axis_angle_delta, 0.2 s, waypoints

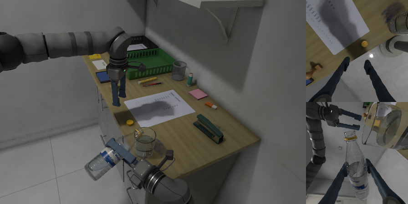R 450 163 88, 10 99 -6, 36 -9 -93, 52. L 640 331 108, 0 0 -100, -93 -37 0, 50. Camera 150 -162 619, 67 44 -60, 59 -80 8

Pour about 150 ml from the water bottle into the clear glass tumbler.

right position: 0.0 0.0 0.0; rotation: 0.10 0.99 0.04 0.2; gripper: 5.0
left position: 0.0 -0.1 -0.1; rotation: 0.29 0.35 0.89 0.3
